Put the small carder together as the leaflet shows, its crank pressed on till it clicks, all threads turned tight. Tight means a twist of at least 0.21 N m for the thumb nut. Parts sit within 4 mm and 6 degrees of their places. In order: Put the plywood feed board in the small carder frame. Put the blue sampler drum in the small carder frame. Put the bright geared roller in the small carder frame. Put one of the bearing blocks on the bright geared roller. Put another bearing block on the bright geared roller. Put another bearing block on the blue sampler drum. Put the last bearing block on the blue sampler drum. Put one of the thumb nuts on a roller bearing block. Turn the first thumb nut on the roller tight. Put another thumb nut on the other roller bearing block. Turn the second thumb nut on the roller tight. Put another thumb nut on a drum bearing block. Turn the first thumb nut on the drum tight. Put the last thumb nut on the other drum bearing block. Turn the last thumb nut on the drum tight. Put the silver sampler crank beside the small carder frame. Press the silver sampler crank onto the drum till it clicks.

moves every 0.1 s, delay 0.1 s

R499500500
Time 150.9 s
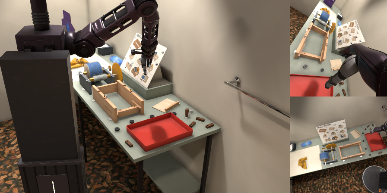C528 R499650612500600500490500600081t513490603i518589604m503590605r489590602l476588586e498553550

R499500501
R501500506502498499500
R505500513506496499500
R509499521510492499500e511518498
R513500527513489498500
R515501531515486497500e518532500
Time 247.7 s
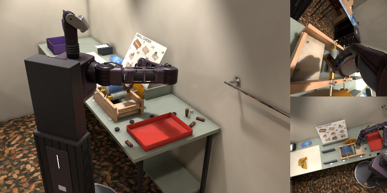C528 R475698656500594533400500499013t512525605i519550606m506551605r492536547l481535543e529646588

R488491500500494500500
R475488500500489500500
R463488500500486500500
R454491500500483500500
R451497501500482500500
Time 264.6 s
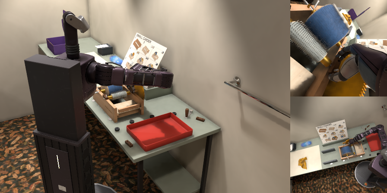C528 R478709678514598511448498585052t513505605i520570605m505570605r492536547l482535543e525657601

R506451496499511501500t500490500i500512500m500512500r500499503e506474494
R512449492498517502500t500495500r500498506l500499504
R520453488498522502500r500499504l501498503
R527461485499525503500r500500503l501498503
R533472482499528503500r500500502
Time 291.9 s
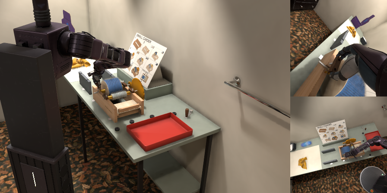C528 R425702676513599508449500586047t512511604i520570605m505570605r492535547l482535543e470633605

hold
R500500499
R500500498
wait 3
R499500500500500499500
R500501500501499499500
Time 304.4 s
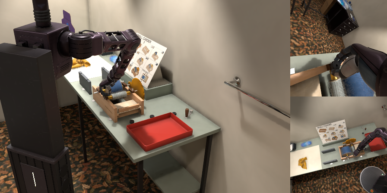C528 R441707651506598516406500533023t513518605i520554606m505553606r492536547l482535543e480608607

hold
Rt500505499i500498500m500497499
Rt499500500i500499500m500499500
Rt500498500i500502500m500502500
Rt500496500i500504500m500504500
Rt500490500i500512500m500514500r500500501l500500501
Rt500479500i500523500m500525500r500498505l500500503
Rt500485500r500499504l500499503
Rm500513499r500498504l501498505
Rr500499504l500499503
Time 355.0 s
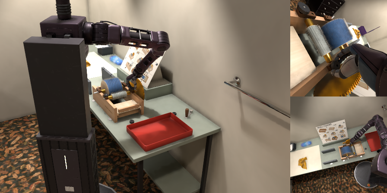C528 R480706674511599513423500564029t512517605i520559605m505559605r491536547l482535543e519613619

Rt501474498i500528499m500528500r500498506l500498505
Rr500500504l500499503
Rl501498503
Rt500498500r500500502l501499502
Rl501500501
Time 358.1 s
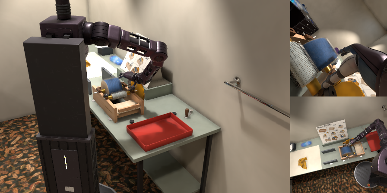C528 R469700682469579552433443547081t519491604i520589604m505590606r491534555l482532550e516625615

R521500503t491504501
R519500490t494499499
R510500481t498495499e505493492
R500500479t501493498
R490500482t505491498
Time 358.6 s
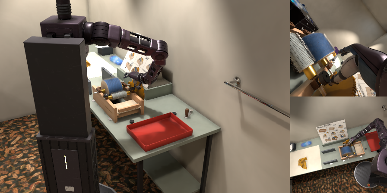C528 R476700679469579553432443546081t505494604i520589604m505590606r491534555l482532550e518623613

R483500487t509493499
R479499497t511496500
R479499507t511501502
R484499517t508505502
R493500522t504508504
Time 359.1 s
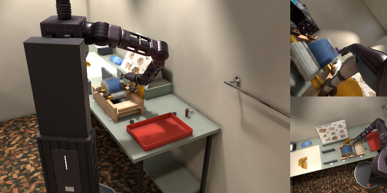C528 R469700678469579552432443546081t518481600i520589604m505590606r491534555l482532550e517624613

R505500521t500510504
R516500516t496508503
R521500504
R520500492t491498500
R513500482t490492498
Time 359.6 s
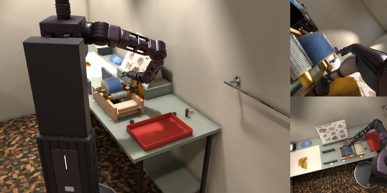C528 R474700683468579553433442546074t518503607i520589604m505590606r491534555l482532550e516624615

R504501477t491485496
R493501478t497480495
R484501483t504479495
R480501494t510482496
R480503504t517485497
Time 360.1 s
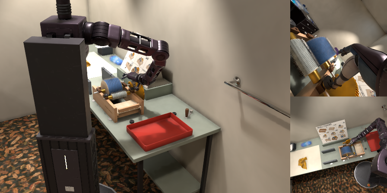C528 R472700676470579553432443546081t497489600i520589604m505590606r491534555l482532550e518623611

R485503515t520490499
R492504520t524497502e493505516
R503504520t524503505
R510505517t524508506
R514507507t522512506
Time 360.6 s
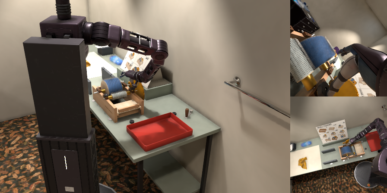C528 R472698682471580552431445547081t511476597i520589604m505590606r491534555l482532550e517623615

R515509495t517515506
R510510486t512515505
R501510482t511510503
R489508483t510504501
R481507488t512499499
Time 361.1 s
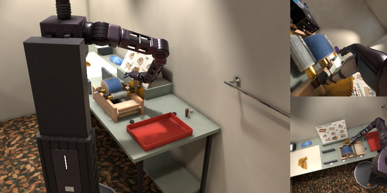C528 R476699677471580552431445546081t512496605i520589604m505590606r491534555l482532550e519621611

R477506498t515496499
R477506507t516497499
R482506516t520500500
R489506522t522506502
R500507522t523512505
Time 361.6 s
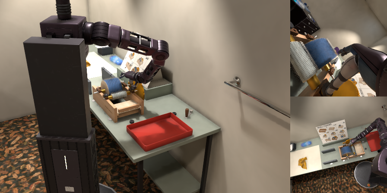C528 R470698679472581552430446547081t511477597i520589604m505590606r491534555l482532550e518623613

R509509519t520519507
R514510508t515523508
R514511496t510526509
R508511487t505524507
R498511484t502519504
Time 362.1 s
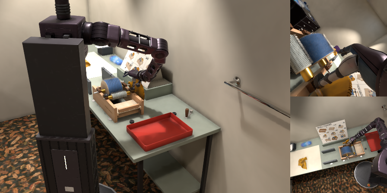C528 R477698680472581551431446548081t526493604i520589604m505590606r491534555l482532550e518621613

R487509487t501512502
R479508491t503506501e497508501
R475506500t505503501
R475506508t510503501
R481506517t514506502
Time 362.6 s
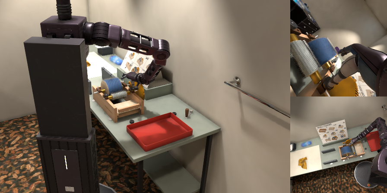C528 R472699676472580552431445547081t506488602i520589604m505590606r491534555l482532550e518622612

R488506523t516511504
R500507524t518517506
R509508521t517524508
R514509509t514528509
R514511498t507529508
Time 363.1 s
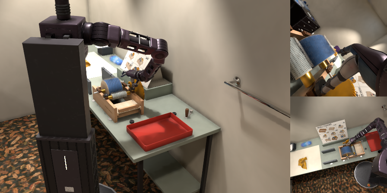C528 R474698682473582551431447548081t523482600i520589604m505590606r491534555l482532550e518621615

R509511488t501527507
R504510484t499521504
R499508489t498513502
R496506496t500505501
Rt501499500
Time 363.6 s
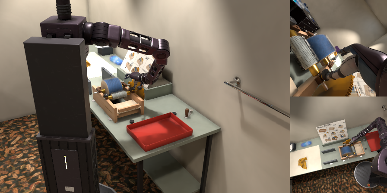C528 R478700676470580552431444547072t516505607i520589604m505590606r491534555l482532550e519621611

Rt501496499
Rt502493499
R498501502500500501500t499494499i500499500m500498500
R499496501500500500500t499499500i500496501m500496500r500500499l500501499
R500490500500500499500m500496500r500500498l501501498
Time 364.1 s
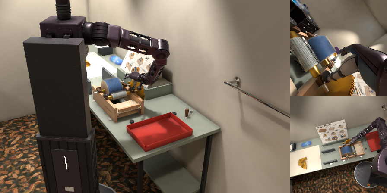C528 R477699676470580552432444547074t514502606i520587605m505588606r491534555l482532549e519621611

R500486500t499491498r500500501l500500501
R499489499l500500501
R498496500500500501500
R497501501501500501500
R497503502501500501500
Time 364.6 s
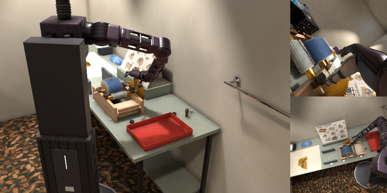C528 R477696676470580552432444547080t513493604i520585605m505586606r491534556l482533550e520619609

R498503501501500501500
hold
R499500500
hold
hold
Rt500497499i500504499m500504500
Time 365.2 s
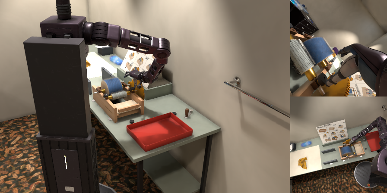C528 R477696676469579553432443546081t512492604i520586605m505586606r491534556l482533550e520619610

hold
Rt500497499
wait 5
R499502500
R499506499
R499510500
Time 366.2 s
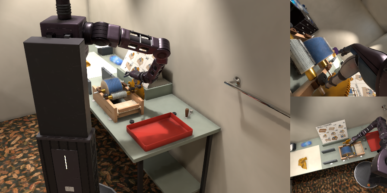C528 R477697676469579553432443546081t512490603i520589604m505590606r491534556l482533550e519620610

R499511500
R499509500
hold
hold
hold
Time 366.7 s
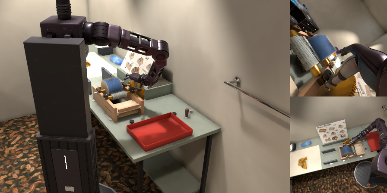C528 R477701676469579553432443546081t512490603i520589604m505590606r491534556l482533550e518623611

R489499499
R479499498
R475499502e498502504
R479499508
R486499517t502506502
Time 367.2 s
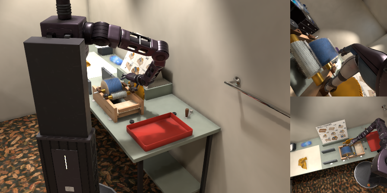C528 R470701676470580552432443547081t513484601i520589604m505590606r491534556l482533550e518624612

R493500523t500508503
R506500523t496509503
R517500517t492508503
R522500503t492503501
R519500489t495499499
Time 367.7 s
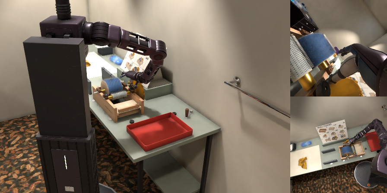C528 R473701684469579553432443546081t512495605i520589604m505590606r491534556l482533550e516624617

R510499481500500500500t497497499
R500500479t500495499
R490500482t503493499
R482500487t507494499
R479500497t510497500
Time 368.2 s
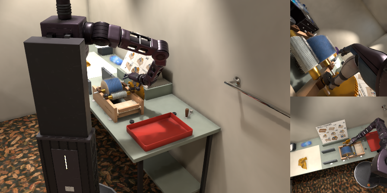C528 R474701676469579553432443546081t504486601i520589604m505590606r491534556l482533550e518623612

R479500506t512502502
R484500517t511506503
R491500523t507510505
R504500523t502511505
R516499517t497509504e497497512
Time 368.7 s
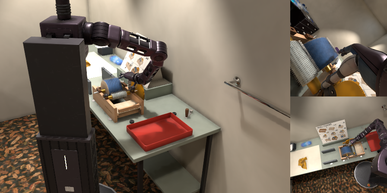C528 R469701682469579552432443547081t522490604i520589604m505590606r491534556l482533550e516625615

R521500503t495504501
R519500490t494498500
R511501480t493494498
R502500477t496488497
R491500479t501482496
